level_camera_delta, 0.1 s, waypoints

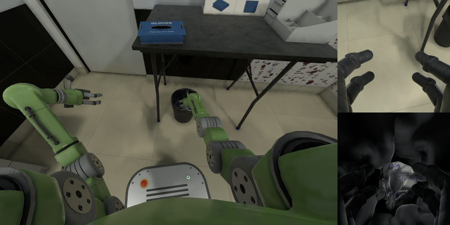R 149 818 648, -11 85 52, 98 0 21, 54, tips 19 -35 146, 18 35 147, -18 36 147, -18 -35 147. L -404 460 409, 22 73 64, 95 0 -32, 60, tips 18 38 146, 18 -38 147, -18 -38 147, -18 38 147. Base. Head -7 56. Camera 1011, 0 83 56, 100 0 0

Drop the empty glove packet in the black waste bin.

R500450500501500500501t500500500i500501500m500500500r500500500 L500500500499500500501t500501501i500500500m500500500r500500500 B499499501 E501500
